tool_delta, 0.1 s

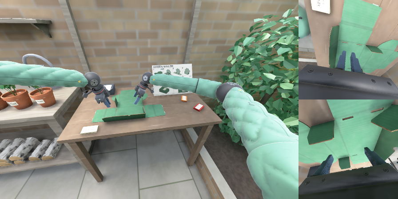R -113 491 709, -50 86 -7, 15 0 -99, 97. L -284 448 579, 17 97 18, -15 -15 98, 16. Base. Head -9 34. Camera 1380, 0 57 82, 100 0 0

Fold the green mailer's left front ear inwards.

R479495531500498500504 L519442490494501502491 B500500500 E500500
